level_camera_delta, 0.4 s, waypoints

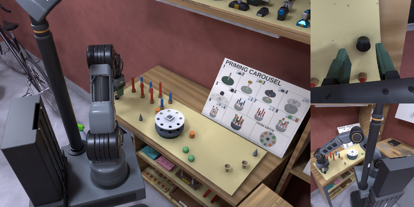R -220 866 1143, 0 100 -1, -72 0 69, 44. Base. Camera 922, -1 64 77, 100 2 0

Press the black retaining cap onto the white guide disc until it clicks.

R497517501
